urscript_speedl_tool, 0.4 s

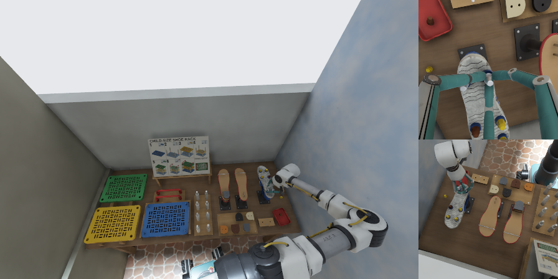R 409 1083 464, -15 99 5, -78 -15 60, 10, tips 0 -10 198, 10 7 199, -9 7 199. Base. Camera 2033, 0 75 66, 100 1 0

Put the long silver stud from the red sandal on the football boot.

speedl(in_tool([0.000, -0.001, -0.002, -0.08, -0.18, 1.18]), a=5)
rq_move(238)
set_thumb([0.000, -0.022, 0.006])
set_index([0.035, 0.014, 0.013])
set_middle([-0.040, 0.021, 0.015])
set_base([0.000, 0.000, 0.000])
